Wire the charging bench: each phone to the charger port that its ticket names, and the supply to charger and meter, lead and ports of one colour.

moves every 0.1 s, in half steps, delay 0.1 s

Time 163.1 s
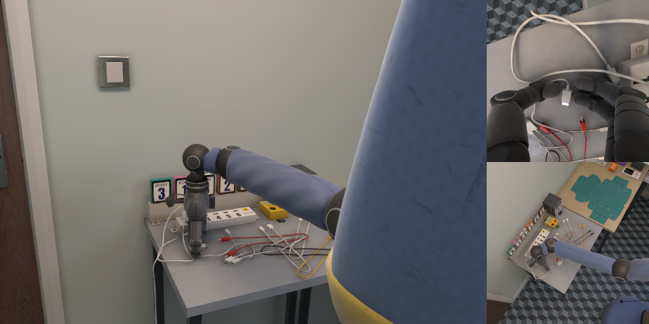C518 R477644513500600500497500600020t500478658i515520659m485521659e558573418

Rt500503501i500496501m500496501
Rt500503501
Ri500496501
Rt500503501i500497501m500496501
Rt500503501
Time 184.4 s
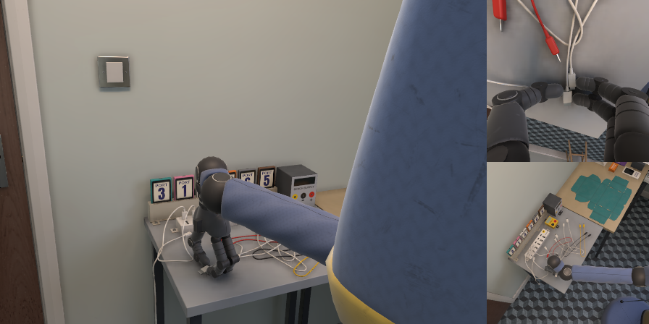C518 R488643485500600500569500428018t500480658i515522659m485519659e578587395

Rt500498500m500501500
Rt500498501i500499501
Rt500498501
Rm500501501
hold
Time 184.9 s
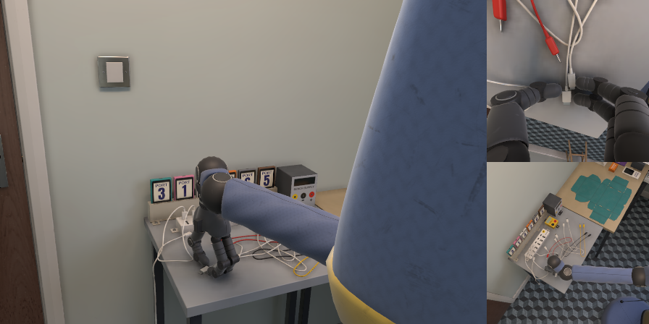C518 R488643485500600500569500428020t500478658i515521660m485520660e578587395

hold
hold
R500498497
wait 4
R508496504500496500500
R514496512500492500500
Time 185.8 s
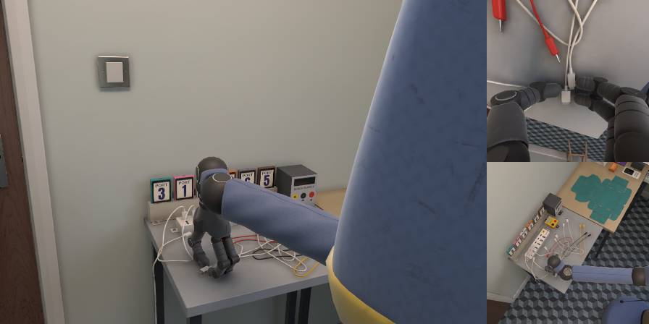C518 R488643485500600500570500428020t500478658i515521660m485521660e578587395

R517496517
R516498516
R514498512
R511498509
R508496504
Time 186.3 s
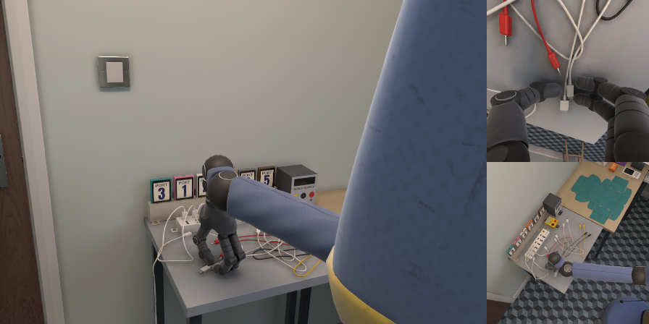C518 R492643490500600500572500430020t500478658i515521660m485521660e578587396

hold
hold
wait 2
R502500499
R506506498500506500500
R508508497
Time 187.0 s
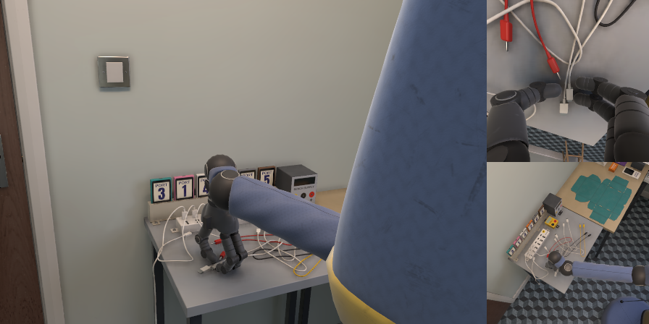C518 R493644490500600500572500430020t500478658i515521660m485521660e579587396

R507512495500504500500t500499500
Rt500504501i500496501m500496501
Rm500496501
R503508498
Rt500503501i500497501m500497501
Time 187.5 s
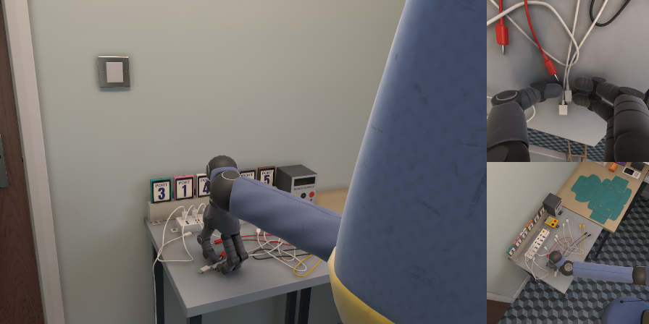C518 R494644490500600500569500428013t500482658i515517659m485517659e579587396

R500510497t500501499i500498499m500498499
Rt500505497i500496498m500495498
R502508496t500508496i500493497m500493497
Rt500507497
R500506497t500506498
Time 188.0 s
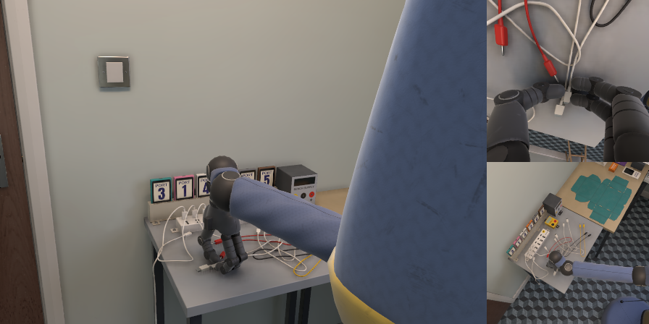C518 R494644490500600500569500428006t500485656i515513657m485514657e579587396

Rt500506498m500494499
R502508496
Rt500506498i500496499
R502508496502500499500m500494499
hold
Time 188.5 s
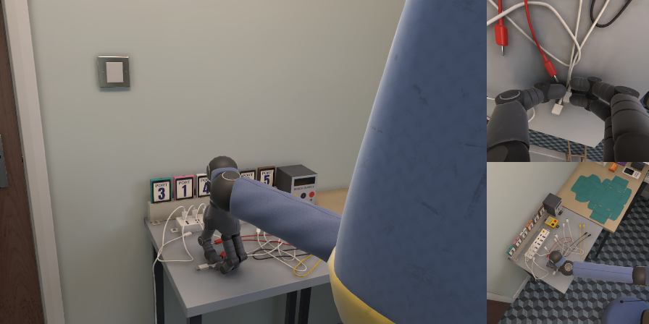C518 R494644490500600500570500428005t500486656i515512657m485514658e579587395

hold
hold
R500506497t500505498i500497499m500495499
R500504497t500498500i500504501m500502501
Rt500490503i500511502m500509502
R500502497t500487504i500514502m500512502
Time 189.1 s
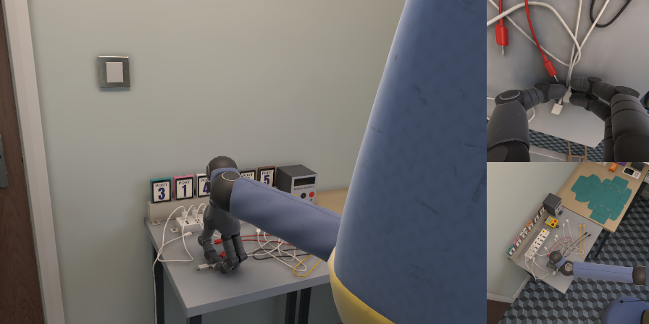C518 R494644490500600500570500428008t500483656i515514657m485515658e579588396

R502492496t500487504i500514503m500513503
R495480493500502500500t500488504i500511503m500511503
R467470482500514500500t500491502i500504501m500505501
R438462468500524500500t500499499i500499500m500501500
R432468463499526498500t500503499m500498500
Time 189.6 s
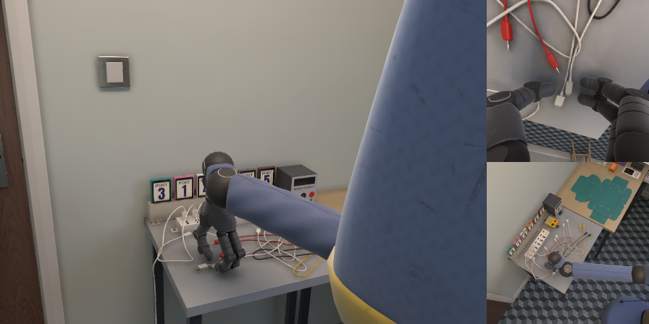C518 R486638486500600501561500421036t500469659i515527660m485528660e578586399

R442480467499522498500t500504499e466484524
R466492480498514501500m500498500e474490516
Re485496506
hold
hold
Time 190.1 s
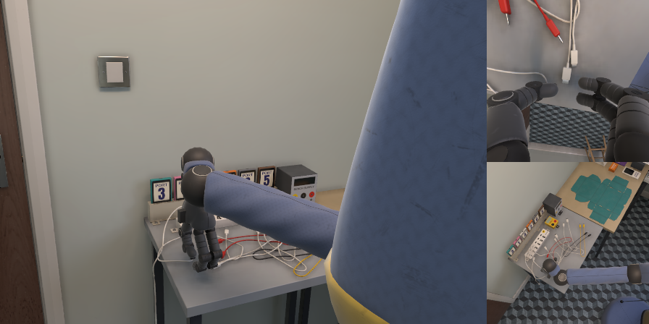C518 R480637483500600500554500416031t500472659i515526660m485526660e574585402

hold
R503500500502504499500t500503500i500496500m500496500
R505506504502508499500t500501499i500498499m500498499
R507512507500510500500t500504498i500496498m500496498
R507516507500510500500t500500499i500499500m500499500
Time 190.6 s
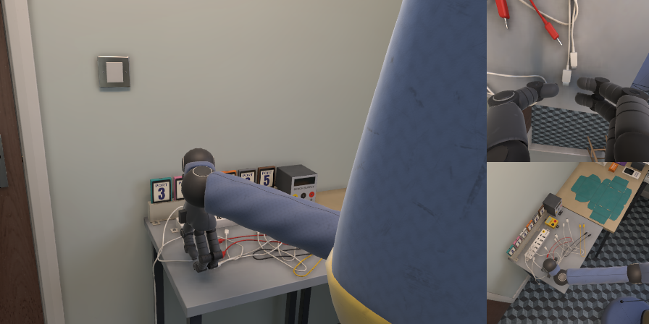C518 R481639484500600500550500413026t500474658i515523659m485523660e574585402

R506514505502508499500t500503499i500497499m500497499
R504510502502506499500t500501501i500500501m500500501e488494504
R503510500t500502500i500498500m500498500e486496500
R502512499t500499501i500501501m500501501
R500508497t500500501
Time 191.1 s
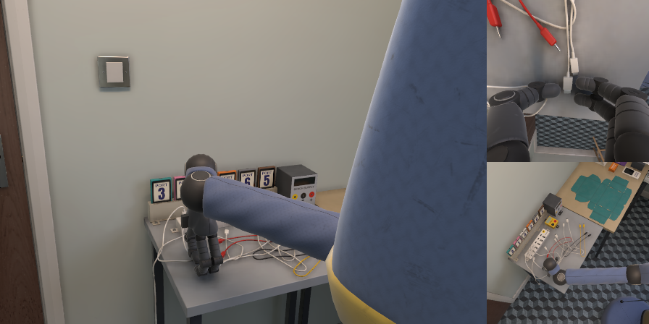C518 R482643485500600500546500411022t500476658i515521660m485521660e572584402

hold
hold
Rt500504500i500496500m500496500
R499496498500502503500t500505500i500495500m500495500
Rt500505500i500495500m500495500
R500496497500500500500t500504500i500495500m500495500
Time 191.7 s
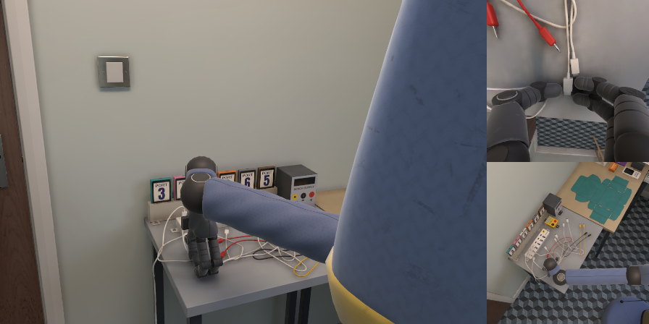C518 R482643485499600500545500411014t500481659i515518660m485517660e571584400

Rt500503500i500495500m500495500
Rt500503500i500495500m500495500
Rt500499500i500501500m500495500
Rt500500499i500499499m500499499
Rt500502497i500498498m500499498
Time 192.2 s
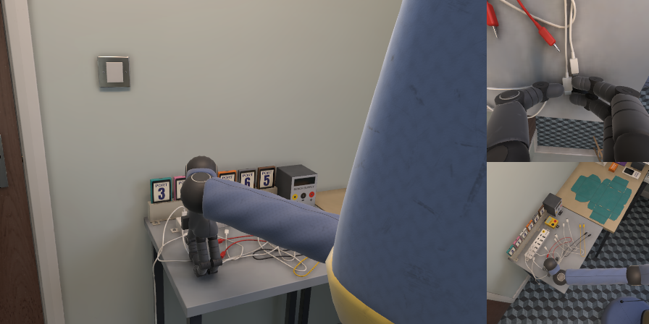C518 R482643485500600500546500411010t500482659i515515660m485513660e572584401

Rt500503498
Rt500504498i500497499m500498499
Rt500503499
hold
R500492497
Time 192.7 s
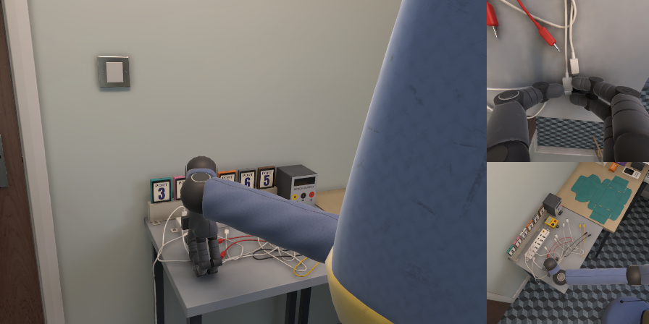C518 R482643485500600500546500411009t500483658i515515660m485514660e572584401

R500486497
R504482492500492500500
R508480487500482500500
R515482477500470500500
R520484466500458500500
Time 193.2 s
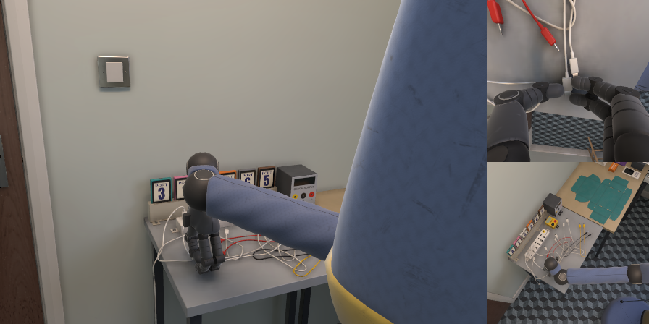C518 R484640483500600500556500417009t500483658i515515660m485514660e576585401

R524490458500446500500
R526494454500440500500
R526500457500444500500
R523506464500450500500
R516512474498464501500
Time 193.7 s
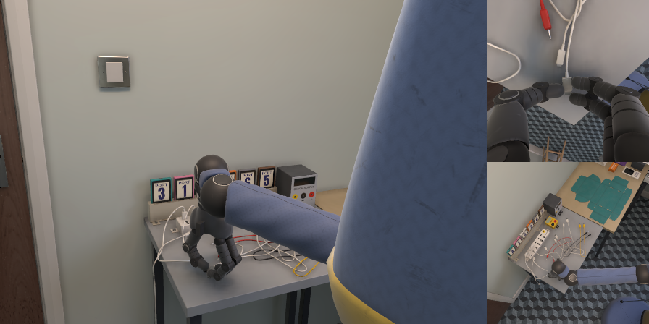C518 R490639473500600500588500453009t500483658i515515660m485514660e586589393

R509514481498476501500
R504514488500488500500
R501512494
Rt500503499i500496499m500498499
hold
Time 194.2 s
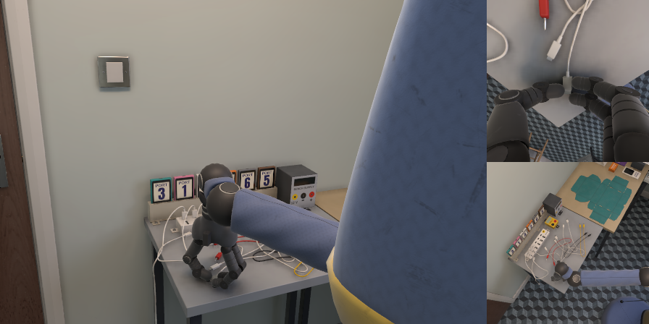C518 R491643471500600500593500463008t500483658i515515660m485513660e587591389

R500498497t500503499i500495498m500497498
hold
hold
Rt500504499m500496498
Rt500502500i500498499m500498499
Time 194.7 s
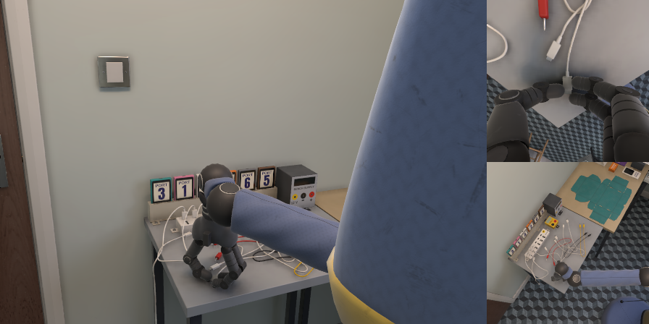C518 R491643471500600500593500463008t500483658i515515660m485513660e587591389

Rt500499500i500501500m500501500
Rt500498500i500502500m500502500
Rt500496500i500503500m500504500
Rt500495500i500504500m500505500
Rt500496500i500505500m500507500
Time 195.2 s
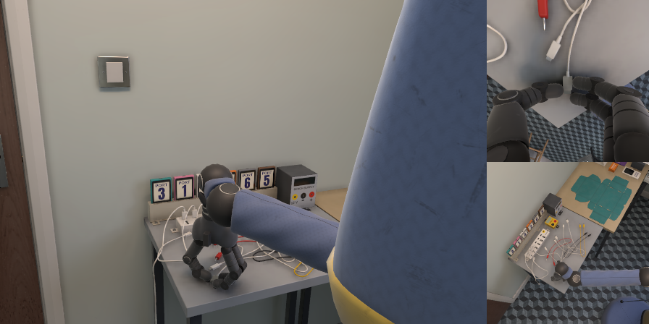C518 R491643471500600500593500463015t500480658i515518660m485516660e587591389

Rm500505500
Ri500502500
hold
hold
R500490497
R500478497
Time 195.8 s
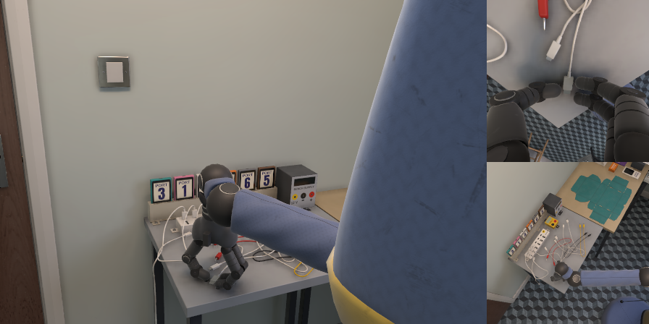C518 R491643471500600500593500463021t500477658i515521660m485521660e587591389

R498466494
R495456486
R493456483
R495466486
R497480492
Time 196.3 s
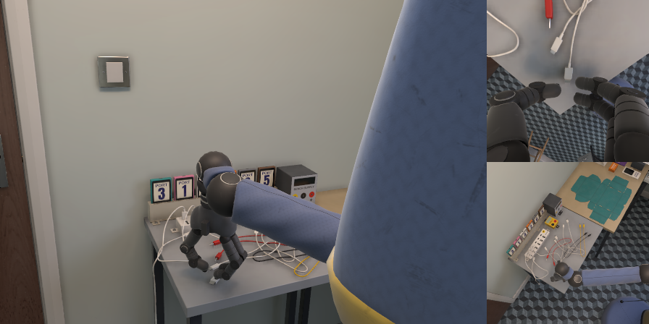C518 R490633468500600500593500463021t500477658i515521660m485521660e590590393

R499490496
hold
hold
hold
R506504508
R510512520500502500500
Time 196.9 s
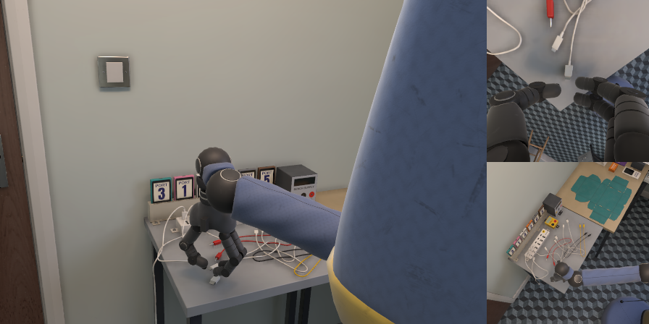C518 R491633469500600500593500463021t500477658i515521660m485521660e590590394

R515520531500504500500
R516526533502506499500
R513530525502504499500
R509528516
R503522505
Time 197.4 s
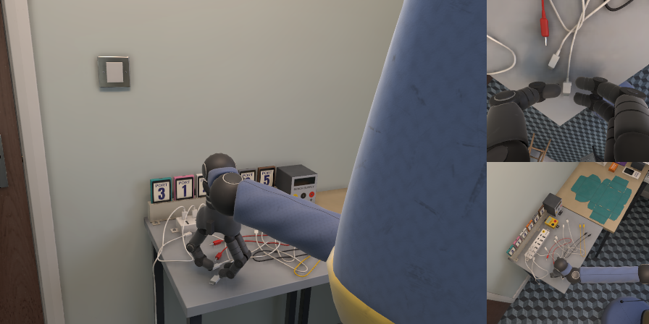C518 R494640476500600499592500460021t500477658i515521660m485521660e587590392

R502516499
R499510498
R499506498
hold
hold
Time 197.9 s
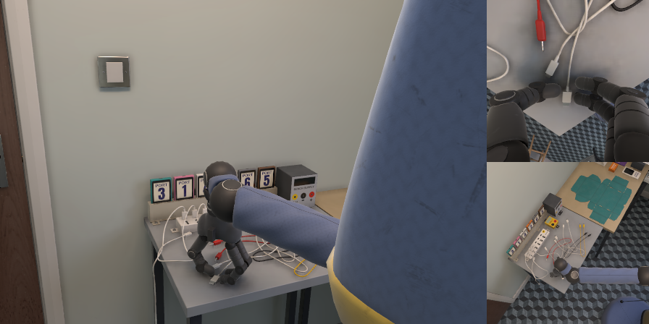C518 R494644476500600500592500460021t500477658i515521660m485521660e586590391

hold
R500498497500502500500
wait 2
R500500497
R500504497
R500506497
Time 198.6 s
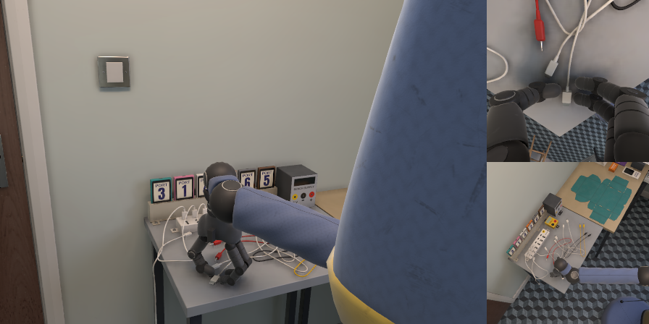C518 R494644476500600500591500460021t500477658i515521660m485521660e586590391

R500508497
Rt500506501i500496501m500496501
Rt500505501
Rt500505501m500496501
Rt500499500i500500501m500500501
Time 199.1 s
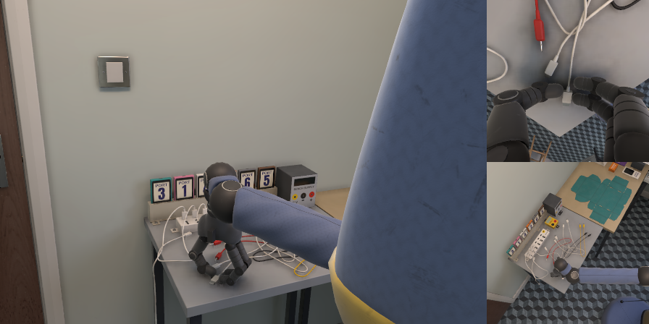C518 R494644476500600500591500460013t500482658i515517660m485518660e586590391

Rt500502499i500498499m500498499
R500508497t500505497i500495498m500495498
Rt500508496i500494497m500493497
Rt500506497i500495498
R500506497t500506498i500496499
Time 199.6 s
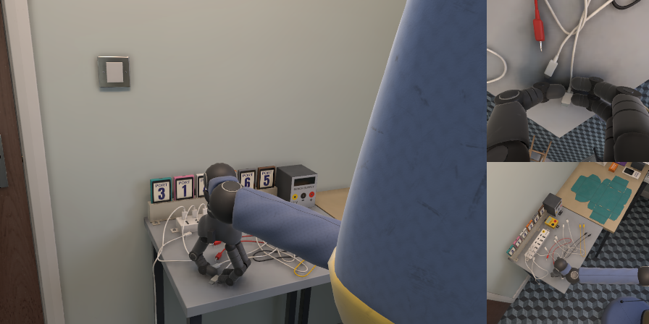C518 R494644476500600500591500460008t500485656i515514657m485516658e586590391

R500506497m500494499
Rt500506498i500496499m500493499
R500508497
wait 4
R500504497
R500496497
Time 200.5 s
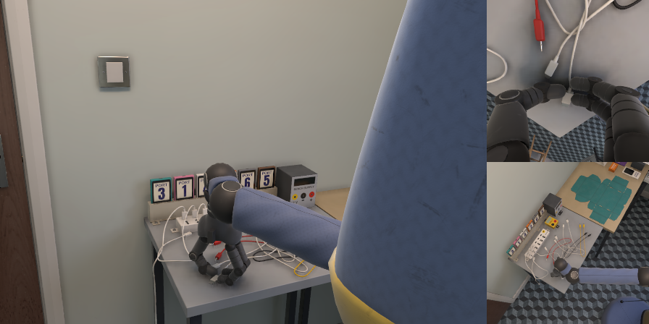C518 R494644476500600500591500460007t500485656i515512657m485516658e585590391

R504484499
R511468505t500507497i500496499m500492498
R526458516501498502500t500508497
R545460529m500492497
R566470544t500508496i500495498m500491497
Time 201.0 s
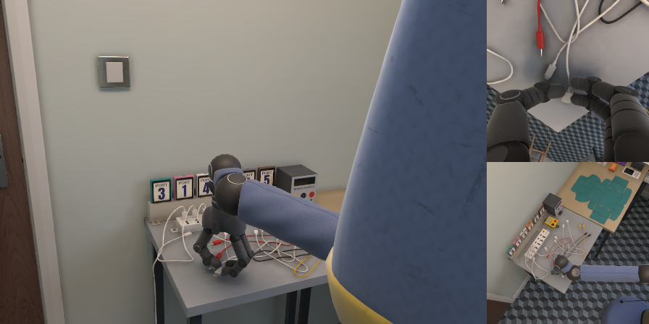C518 R501637481499600500592501460006t500485658i515512658m485516659e590590393

R576480559500498500500t500508496
R573488571500494500500
R557490580503492500500
R529488590509490499500
R506488599512488496500
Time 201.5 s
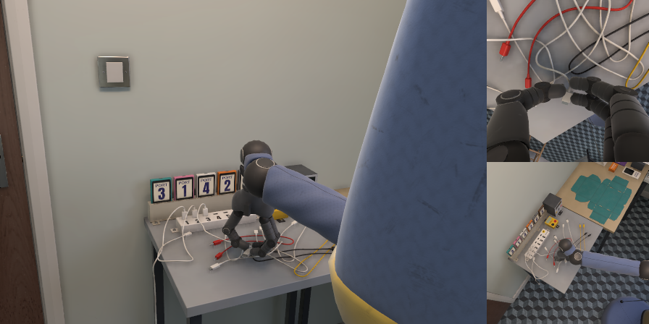C518 R515634499499600502594502466005t500485658i515511658m485515660e592589398

R487488605514490495500
R475486606517490496500
R469484598520488498500
R471484587526486501500
R474482567535480507500
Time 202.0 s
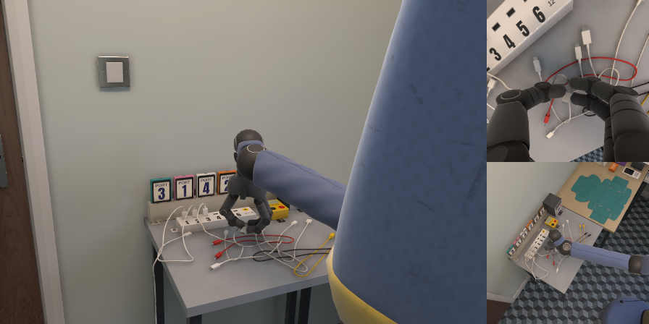C518 R509631529500598519597504478005t500485658i515511658m485515660e582582412

R476482549543474511500
R476480532551466513500e502532417
R477482523558462513500e511536399
R478482521564458514500e518534391
R476484522565454512500e529528403
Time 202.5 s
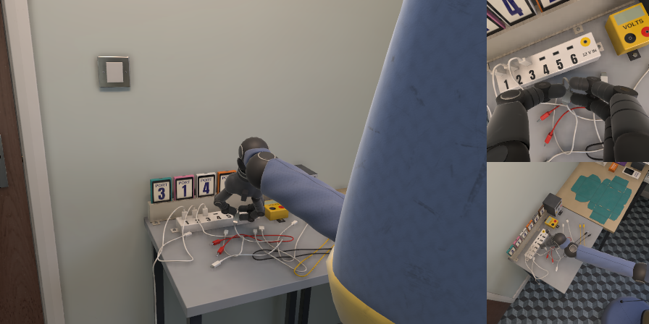C518 R503627538481583553598516511005t500485658i515511658m485515660e584589393

R475486523568448513500e552522431
R472490523568442513500e574516467
R471494521566438514500e555508488
R468496520565438515500e511500502
R467498519562444518500e503492532
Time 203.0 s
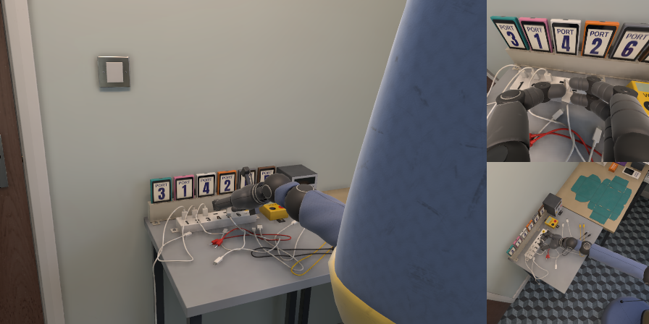C518 R494624547438537569575499567005t500485658i515511658m485515660e594592384

R465498520557450521500e525484576
R472502520549458521500
R476504517541472520500
R481506511528484515500
R483504504517492510500
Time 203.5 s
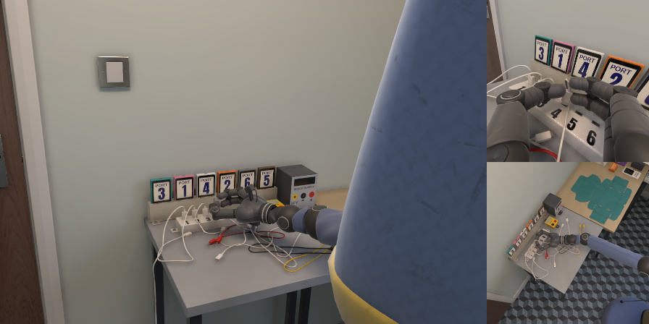C518 R487625552419504558557482580005t500485658i515511658m485515660e598588402

R494502502
R496498498
hold
hold
hold
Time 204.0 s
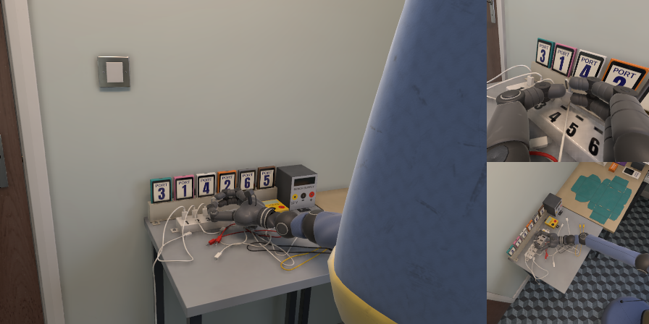C518 R487626552418502558556481580005t500485658i515511658m485515660e597587405

Rt500509495i500495498m500491496
hold
hold
R503496493497508500500
R506494491495518496500
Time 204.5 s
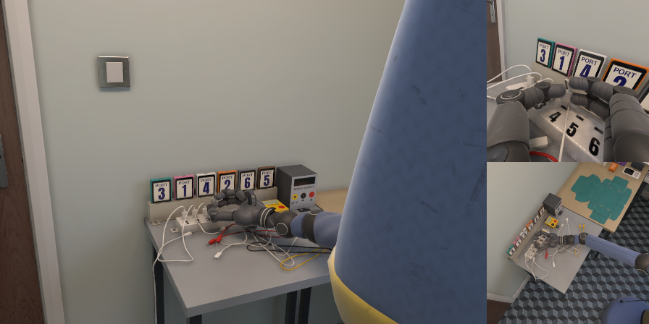C518 R487626552419503559558482580005t500485658i515511659m485515660e597587403

R508492487493526493500
R511488487490532493500
R515492487489534491500
R514492488489532491500
R515492490490530493500
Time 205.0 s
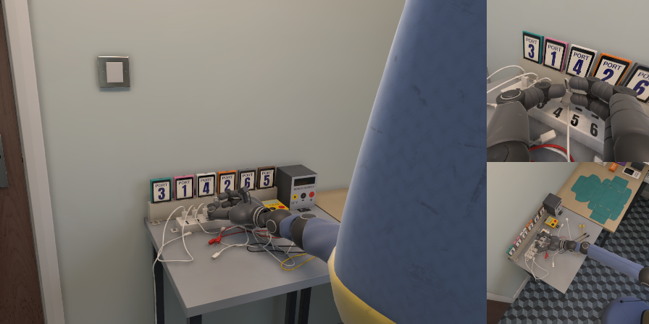C518 R490625550437514576575483564005t500485658i515511659m485515660e587592384

R510494490491526494500
R507494493
hold
hold
R499496498500502500500
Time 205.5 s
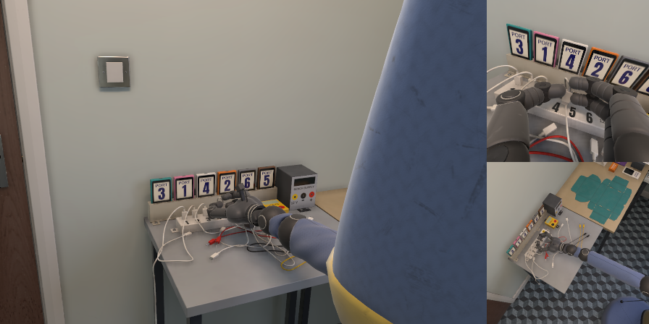C518 R492625549446519582581484556005t500485658i515511659m485515660e581592377

hold
hold
hold
hold
R493496500502504499500
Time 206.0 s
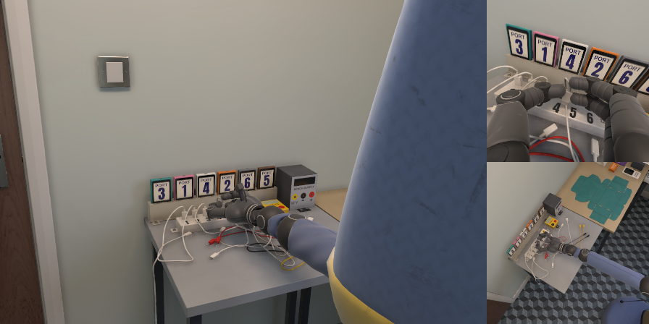C518 R492625549447519583581484556005t500485658i515511659m485515660e581592376

R485496503502508499500
R480496502500512500500
R481498501500512500500
R478496501502512499500
R481494504502512499500
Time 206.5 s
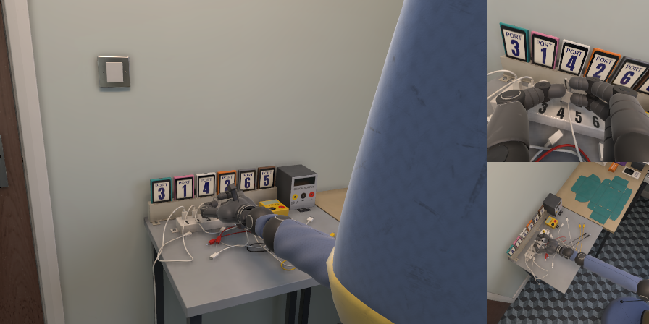C518 R488625550455518587586483548005t500485658i515511659m485515660e572590375

R480496502500512500500
R481498501500512500500
R481496501500512500500e471490508
R483496500500510497500e482492513
R490502500e496496518
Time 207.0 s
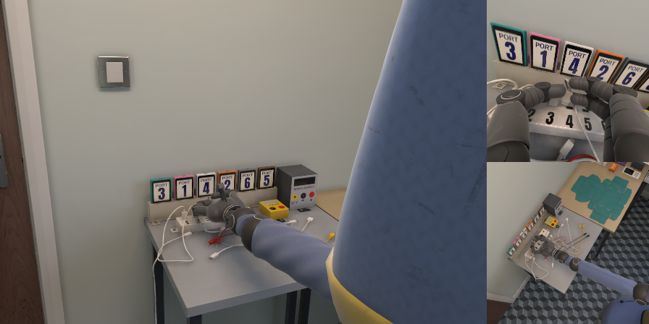C518 R484625552464518591590483539005t500486658i515511659m485515660e564588376

R494510499500502500500e506500518
R499510498e509500516
R502510499
R507508503
R513508505
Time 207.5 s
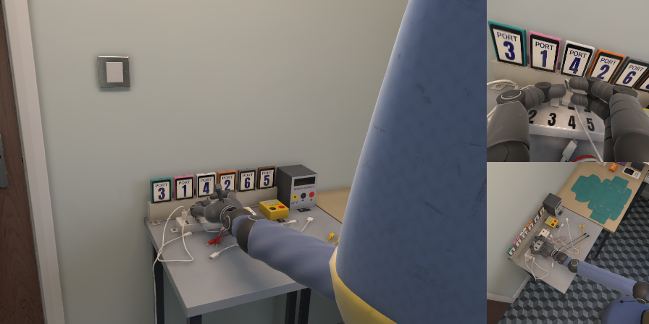C518 R483625552464518592591483539005t500486658i515511659m485516660e566588378

R520508508
R523508508
R519506509
R512500506
R501494502
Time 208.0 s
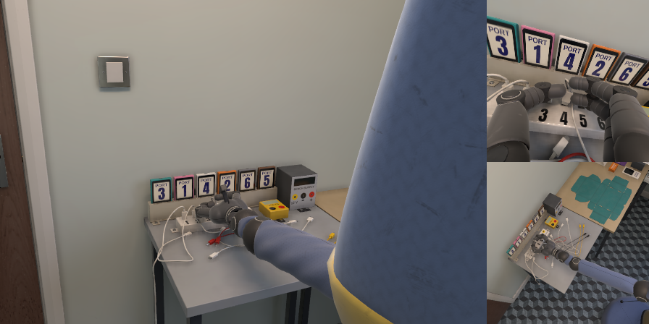C518 R487627553464519591590483539005t500486658i515511659m485515660e568589378

R494492499
R493488497
R494486499
hold
hold
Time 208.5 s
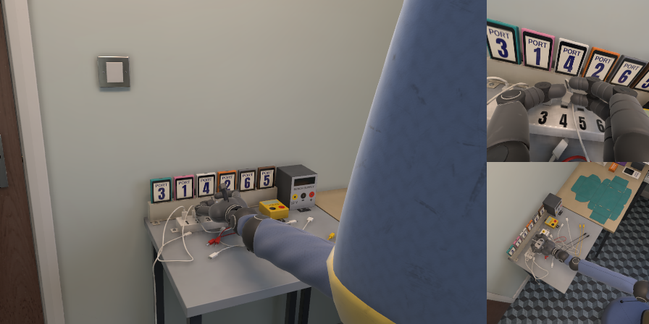C518 R486625553464519591590483539005t500486658i515511659m485515660e568589378

R502496499
hold
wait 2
R502496499500490500500
R503498498500478500500
R504498499500472500500
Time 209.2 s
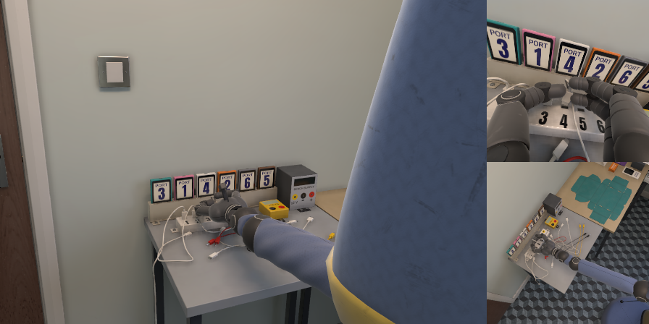C518 R487625553460519590589482543005t500486658i515511659m485515660e573590379

R504498499502470499500
R503498498502468499500
R502500496500470500500
R502502496500480500500
R500504497500490500500
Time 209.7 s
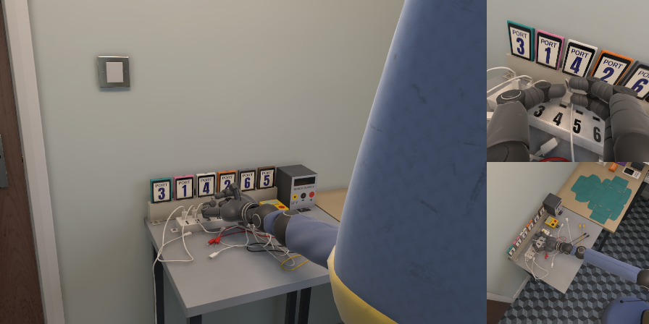C518 R487626553440519578576482563005t500486658i515511659m485515660e587591388

R499506496
R499506498
R500504497
hold
hold
